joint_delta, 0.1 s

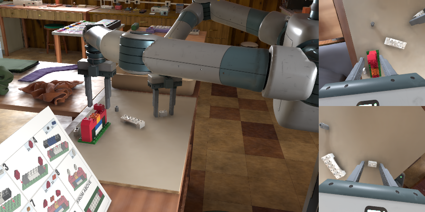R joints 102 35 -119 116 -91 65 132, 529 -168 29, 0 1 -100, -80 -60 0, 58. L joints 92 2 -96 53 95 -87 -35, 742 -16 99, -1 0 -100, -100 -8 1, 58. Torso joints 631. Base. Camera 254 974 580, 23 -89 -41, -96 -26 3

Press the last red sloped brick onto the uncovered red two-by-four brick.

L499501500501499502500501 B500500500
